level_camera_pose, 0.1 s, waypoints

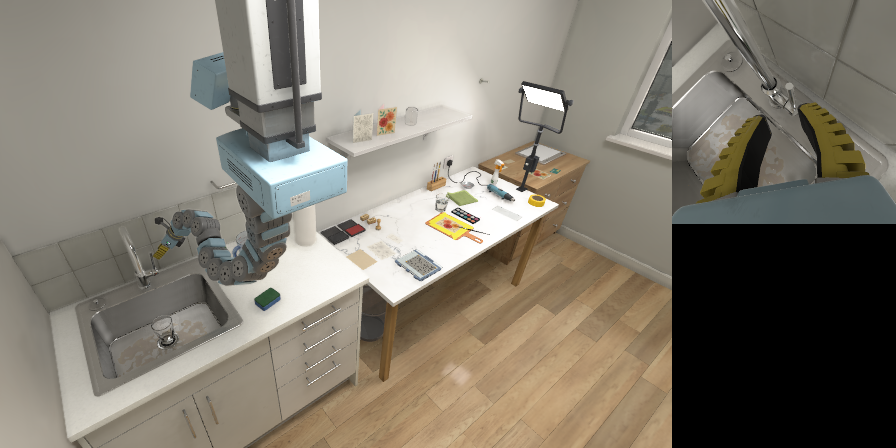R -753 1031 1250, -68 73 -1, -1 0 100, 35. Base. Camera 1361, 0 58 82, 100 0 0
R312758562432573499499500600035 B500500500

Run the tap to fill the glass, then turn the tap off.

R311758563432573500499500600034
